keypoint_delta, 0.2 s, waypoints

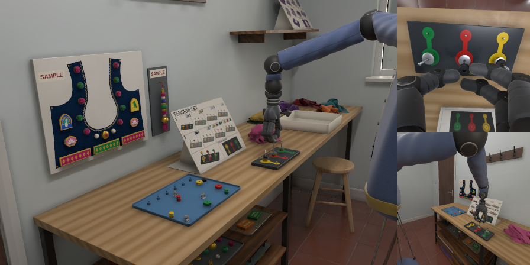R 332 492 1605, 0 100 0, -60 0 -80, 7, tips 0 -18 159, 15 18 161, -15 5 159. Camera 581, -1 26 96, 100 4 0

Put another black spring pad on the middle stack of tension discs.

R500504500496500493504500504t500503498i500497498m500500500
